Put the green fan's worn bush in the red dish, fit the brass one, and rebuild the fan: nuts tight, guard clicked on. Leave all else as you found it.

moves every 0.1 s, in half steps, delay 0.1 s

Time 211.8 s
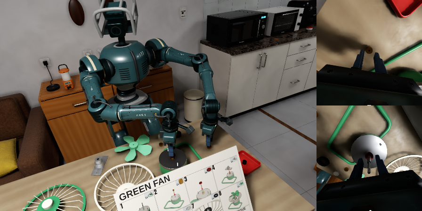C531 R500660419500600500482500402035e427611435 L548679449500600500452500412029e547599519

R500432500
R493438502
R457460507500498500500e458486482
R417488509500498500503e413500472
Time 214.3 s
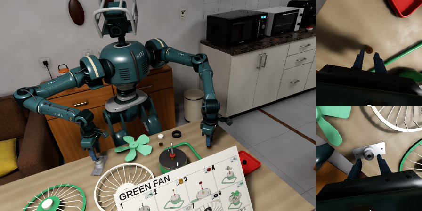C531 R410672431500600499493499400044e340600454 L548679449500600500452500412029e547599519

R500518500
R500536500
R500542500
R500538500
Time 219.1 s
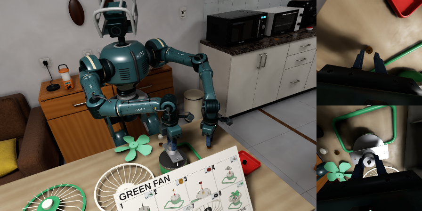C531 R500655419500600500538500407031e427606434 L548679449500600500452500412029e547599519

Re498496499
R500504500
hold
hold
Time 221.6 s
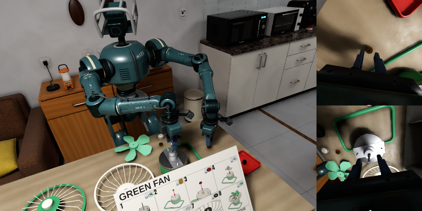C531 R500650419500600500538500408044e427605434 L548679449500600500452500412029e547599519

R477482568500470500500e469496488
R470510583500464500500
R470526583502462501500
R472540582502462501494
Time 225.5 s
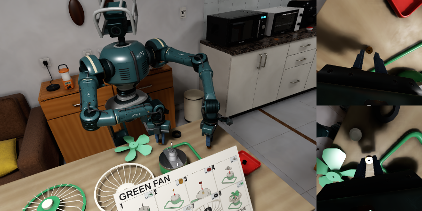C531 R486679458500600500597500476020e415620434 L548679449500600500452500412029e547599519

R520426442500466500500
R521428440500466500500
R522430439500466500500
R525434436500466500500
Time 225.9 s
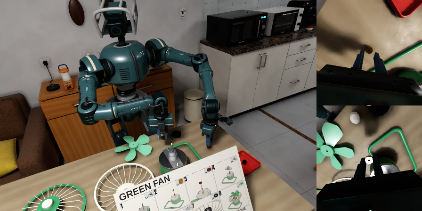C531 R491663446500600500600500501020e416610432 L548679449500600500452500412029e547599519

R525436433500466500500
R526440431498466499500e523458503
R525446428498466499500e526456505
R528454423498466499500 Le498494499
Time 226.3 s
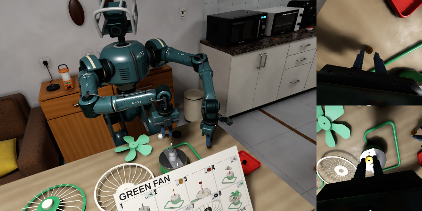C531 R496649431500600501596500526020e421601432 L548680449500600500452500412029e547599519

R528470418500466500500
R528502423500466500500
R525538433497466500500
R516570454497466500500
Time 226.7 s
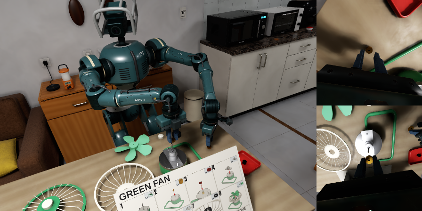C531 R502643414500600501587499550020e431596435 L548679449500600500452500412029e547598519

R508584476498468499500
R503560490498480499500
hold
hold
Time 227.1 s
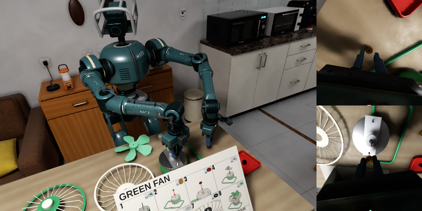C531 R505657408500600500574500567020e436602438 L548680449500600500452500412029e547598519

hold
R500502500
hold
R500502503
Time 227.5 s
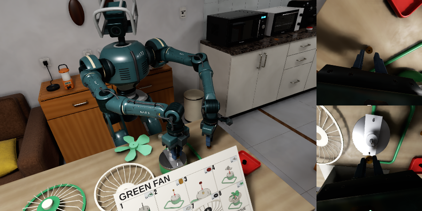C531 R505657407500600500574500567020e436602438 L548679449500600500452500412029e547598519

R500502503
hold
hold
hold
R500522500
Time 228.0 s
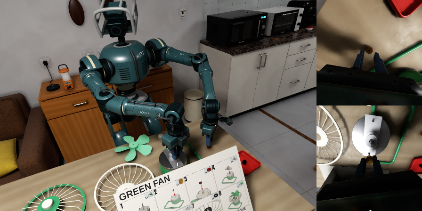C531 R505658408500600500574500567020e436602438 L548679449500600500452500412029e547598519

R501542498
R501534498
R500512500
R499508502
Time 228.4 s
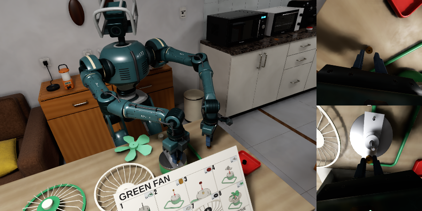C531 R505664408500600500574500567020e437605439 L548680449500600500452500412029e547598519

R500514500
hold
R500504500
hold
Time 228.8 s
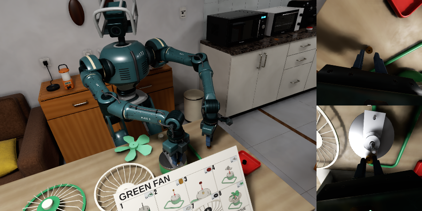C531 R505666408500600500574500567020e437606439 L548680449500600500452500412029e547598519

hold
hold
hold
R500498500
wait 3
R500510500
R500518500500508500500
R500516500500546500500
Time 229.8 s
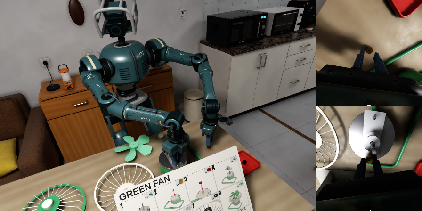C531 R505667408500600500575500566020e437607439 L548679449500600500452500412029e547598519

R500506500500586500500
R498506499500606500500e498500499
R500506500500612500500
R500504500500612500500
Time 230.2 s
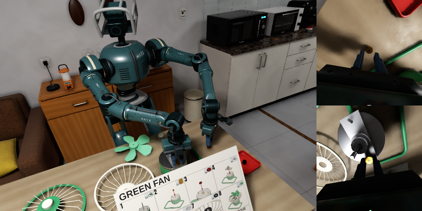C531 R505668408500600500599500510020e437608440 L548679449500600500452500412029e547598519

R500504500500612500500
R500504500500612500500
R500504500501612498500e498502499
R500504500501612498500
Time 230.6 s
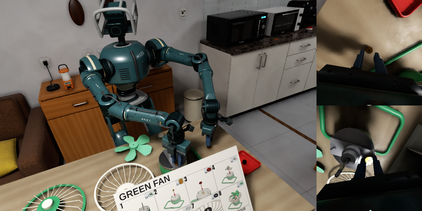C531 R505668408500600499574500433020e437608440 L548679449500600500452500412029e547598519

R500504500500612500500
R500504500500612500500
R500504500500612500500
R500504500500612500500e500500500
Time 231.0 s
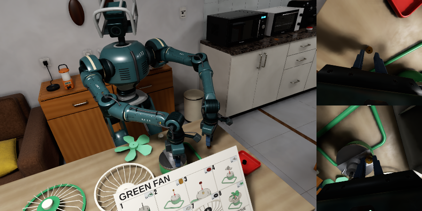C531 R505668408500600499491499400020e437609440 L548679449500600500452500412029e547598519

R500504500501612498500
R500504500501612498500
R500504500500612500500
R498504499500612500500
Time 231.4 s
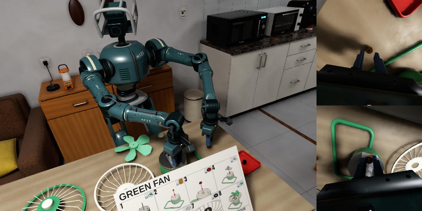C531 R505668408500600500427500432020e436610440 L548679449500600500452500412029e547599519

R498504499501612498500e501500498
R498504499501612498500
R498504499500612500500
R498504499500612500500
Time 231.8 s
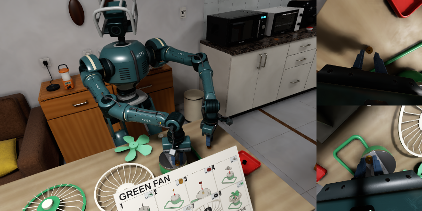C531 R505668408500600499400500508020e437610440 L548679449500600500452500412029e547598519

R498504499500612500500
R498504499501610498500e500502497
R498504499501610498500
R498504499500612500500
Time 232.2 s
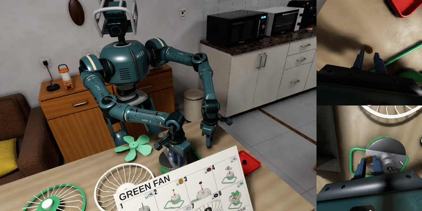C531 R505668408500600500446500584020e437611440 L548679449500600500452500412029e547598519

R498504499500604500500
R498504499500566500500
hold
hold
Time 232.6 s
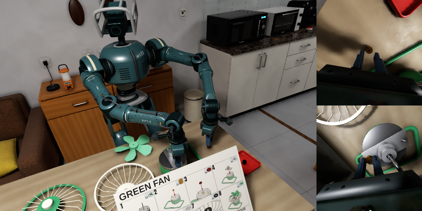C531 R505668408500600500493500600020e437612441 L548679449500600500452500412029e547598519

hold
R498504499500456500510
R498504499500414500508
R498502499500396500500e498492496
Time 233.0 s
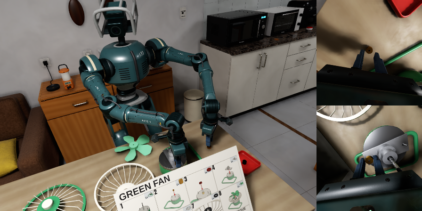C531 R505668408500600500472500596029e437612441 L548679449500600500452500412029e547598519

R500498500500394500500
R500498500500396500500
R500500500500396500500
R500500500500396500500
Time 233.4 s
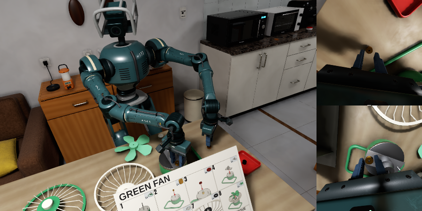C531 R505668408500600500413500549028e437611440 L548679449500600500452500412029e547598519

R500500500500396500500
R500500500500396500500e498492499
R500500500500394500500
R500498500500394500500
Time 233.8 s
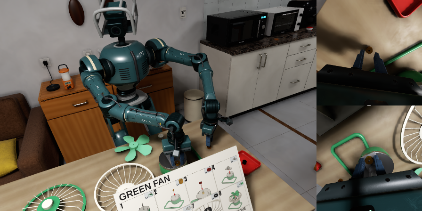C531 R505668408500600500404500473028e437610440 L548679449500600500452500412029e547598519

R500500500500396500500
R500500500498396499500
R500500500498396499500e498494496
R500500500499396502500
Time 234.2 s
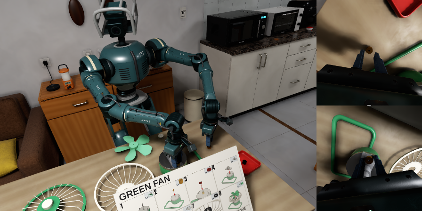C531 R505668408501600500451500413028e437610440 L548679449500600500452500412029e547598519

R500498500499396502500
R502500501500394500500
R500500500500396500500
R500500500500396500500e501492498
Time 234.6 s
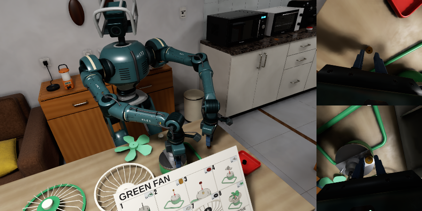C531 R505668408500600500527500404028e437609440 L548679449500600500452500412029e547598519

R500500500500396500500
R500500500500396500500
R500500500500394500500
R500500500500394500500
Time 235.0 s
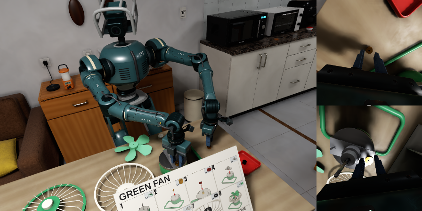C531 R505668408500600500587500450028e437608440 L548679449500600500452500412029e547598519

R500500500500396500500
R500500500500396500500
R500498500498404499472e499492494
R500500500498440499500
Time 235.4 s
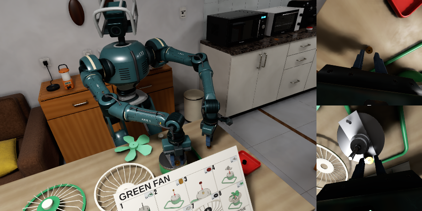C531 R505668408500600500597500525028e437608440 L548680449500600500452500412029e547598519

R501500498500488500500
R500500500500542500500
R500500500500584500500
R500500500500602500500
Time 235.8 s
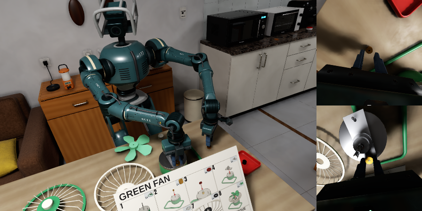C531 R505668408500600500598500521021e437608439 L548679449500600500452500412029e547598519

R500500500500604500500
R500500500500604500500e500498500
R500500500500604500500
R500500500500604500500
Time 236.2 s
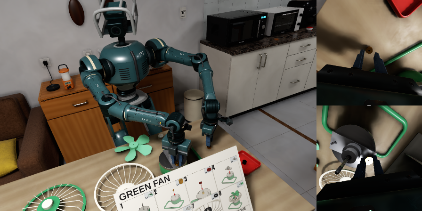C531 R505668408500600500584500446021e437608440 L548679449500600500452500412029e547598519

R500500500500604500500
R500500500500604500500
R500500500500604500500e500498500
R500500500501604498500
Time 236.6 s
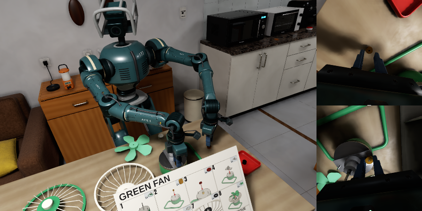C531 R505668408500600500522500402021e437609440 L548679449500600500452500412029e547598519

R500500500501604498500
R500500500500604500500
R500500500500604500500
R500500500500604500500e500498500
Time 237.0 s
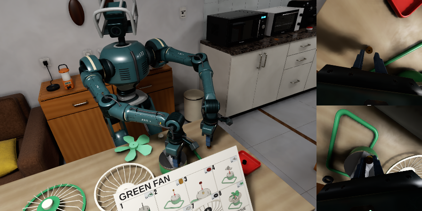C531 R505668408500600500447500415021e437610440 L548679449500600500452500412029e547598519

R500500500500604500500
R500500500500604500500
R500500500500604500500
R500500500501604498500
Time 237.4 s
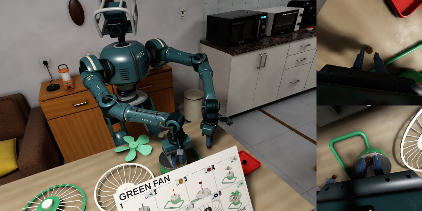C531 R505668408500600500403500476021e437610440 L548679449500600500452500412029e547599519

R500500500501604498500
R500500500500604500500e500498500
R500500500500604500500
R500500500500604500500
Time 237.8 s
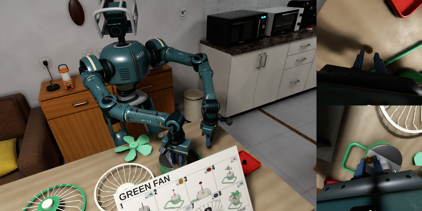C531 R505668408500600500414500551021e437611440 L548679449500600500452500412029e547598519

R500500500500604500500
R500500500500604500500
R500500500500596500500
R500500500500560500500e500498500
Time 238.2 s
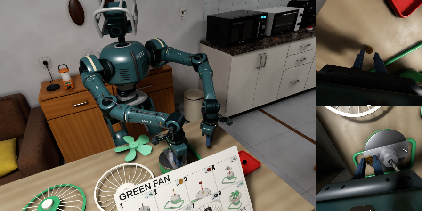C531 R505668408500600500474500597021e437612441 L548679449500600500452500412029e547599519

R500500500500522500500
hold
hold
R500500500500454500510
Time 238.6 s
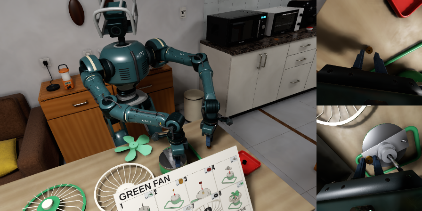C531 R505668408500600500492500600021e437612441 L548679449500600500452500412029e547598519

R500500500500408500507
R500500500500392500500
R500500500500390500500
R500500500500390500500e500492497
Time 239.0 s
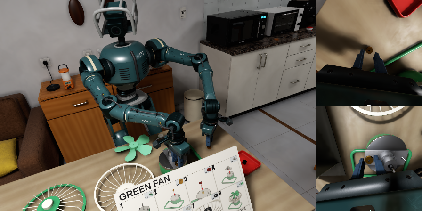C531 R505668408500600500427500568028e437612441 L548679449500600500452500412029e547598519

R500500500500390500500
R498500499500390500500
R500500500500390500500
R500500500500390500500
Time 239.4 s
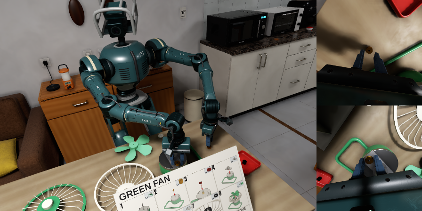C531 R505668408500600500400500503028e437611440 L548679449500600500452500412029e547598519

R502500501500388500500e501490498
R500500500500390500500
R500498500500390500500
R500500500500390500500
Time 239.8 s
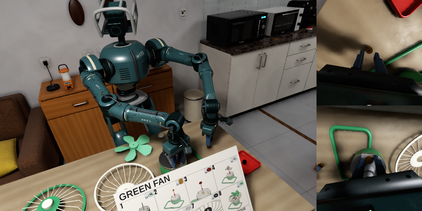C531 R505668408500600500430500429028e437609440 L548679449500600500452500412029e547598519

R500500500500390500500
R500500500500390500500
R500500500500390500500e501492498
R500500500500390500500
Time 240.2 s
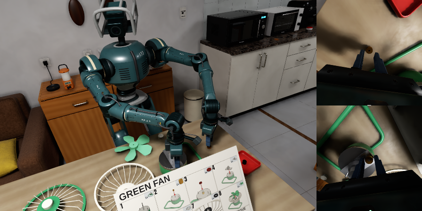C531 R505668408500600500505500400028e437609440 L548679449500600500452500412029e547598519

R500500500500390500500
R500500500500390500500
R500500500498390499500
R500500500498390499500
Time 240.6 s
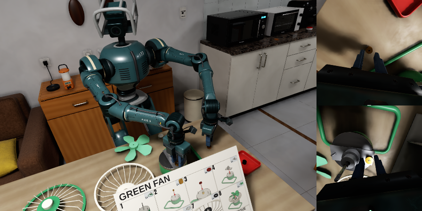C531 R505668408500600500577500436028e437608440 L548679449500600500452500412029e547598519

R500500500500390500500e500492500
R500500500499388502500
R501498498498388499500
R500500500500390500500
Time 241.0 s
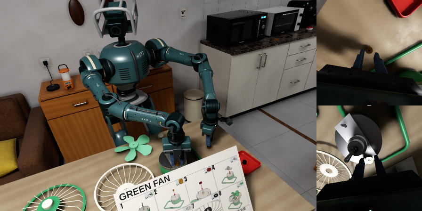C531 R505668408500600500597500523028e437608440 L548679449500600500452500412029e547598519

R500502500500398500472
R502502501500438500500
R500500500500488500500
R500500500500544500500e498494499
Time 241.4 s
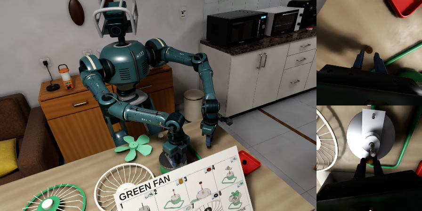C531 R505668408500600500576500565020e437608440 L548679449500600500452500412029e547598519

R500500500500588500500
R500500500500608500500
R500500500500610500500
R500500500500610500500
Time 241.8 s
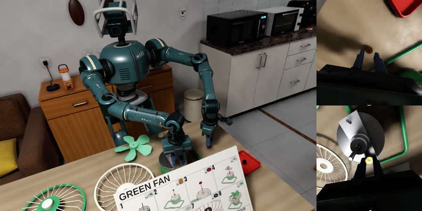C531 R505668408500600500600500507020e437608440 L548679449500600500452500412029e547598519

R500500500500610500500
R500500500500610500500e500496500
R500500500500610500500
R500500500500610500500
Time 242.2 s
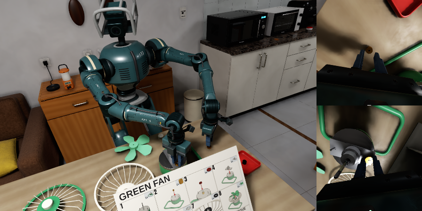C531 R505668408500600500573500432020e437608440 L548679449500600500452500412029e547598519

R500500500500610500500
R500500500500610500500
R500500500500610500500
R500500500500610500500e497498500
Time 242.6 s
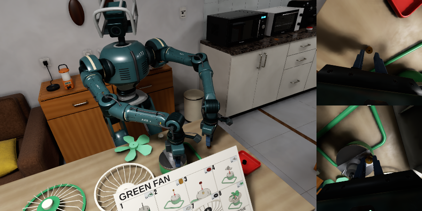C531 R505668408500600500500500400020e437609440 L548679449500600500452500412029e547598519

R500500500500610500500
R500500500500610500500
R500500500500610500500
R500500500500610500500
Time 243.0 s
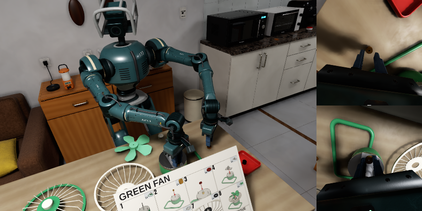C531 R505668408500600500420500440020e437610440 L548679449500600500452500412029e547598519

R500500500500610500500e497500500
R500500500500610500500
R500500500500610500500
R500500500500610500500
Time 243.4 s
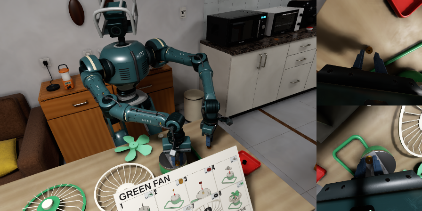C531 R505668408500600500400500507020e437610440 L548679449500600500452500412029e547598519

R500500500500610500500e497500500
R500500500500610500500
R498500499500610500500
R498500499500610500500
